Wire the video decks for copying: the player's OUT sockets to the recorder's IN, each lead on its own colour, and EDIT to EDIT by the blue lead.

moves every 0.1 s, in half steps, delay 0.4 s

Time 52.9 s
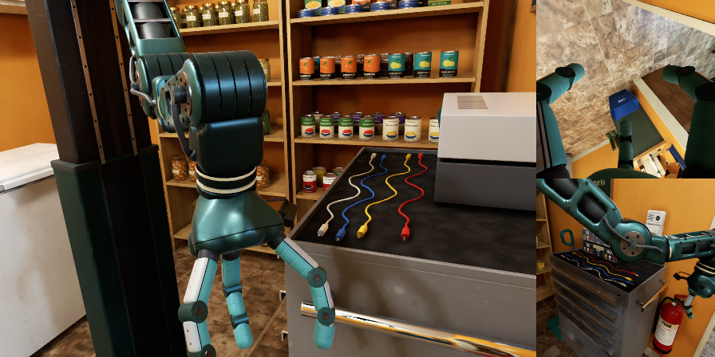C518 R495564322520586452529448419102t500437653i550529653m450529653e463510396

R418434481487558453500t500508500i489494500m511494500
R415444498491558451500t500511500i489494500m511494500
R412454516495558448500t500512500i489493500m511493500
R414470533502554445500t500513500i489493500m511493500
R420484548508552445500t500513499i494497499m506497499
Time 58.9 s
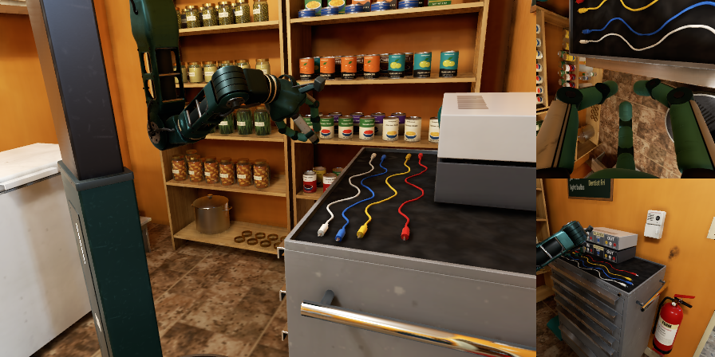C518 R524546477552575541441566454024t500480653i518510652m482510652e439542486

B522501520
hold
R494496489
hold
hold
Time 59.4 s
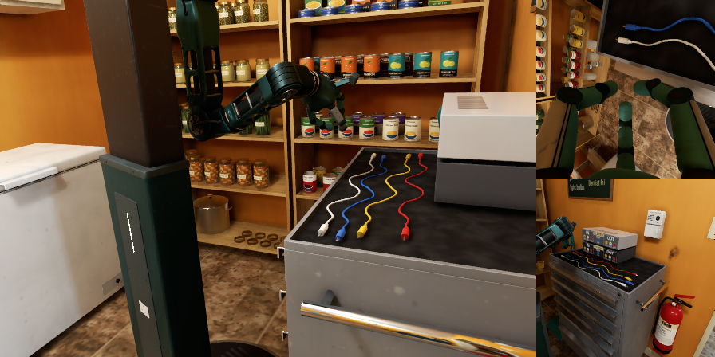C518 R543548511544576548448565444024t500480653i518510652m482510652e456542505

hold
hold
hold
hold
hold
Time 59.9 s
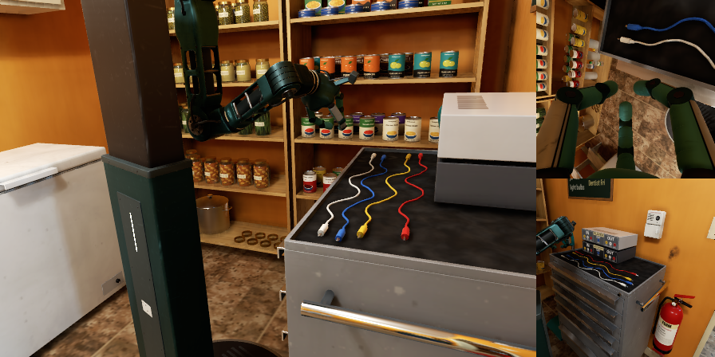C518 R542547509545575548449566445024t500480653i518510652m482510652e458542506

hold
R516488501500494500500
R535480500500486500500
R560486497500478500500
R580504497500474500500
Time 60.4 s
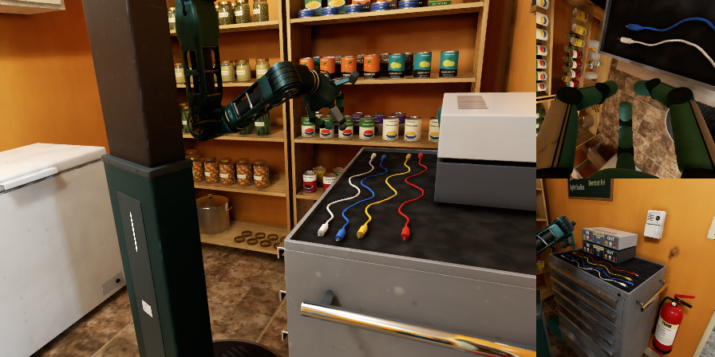C518 R543547510545575548449566445024t500480653i518510652m482510652e458542506

R594520499500472500500
R595534504500472500500
R579542511500474500500
R558546515500480500500
R535542517498490500500
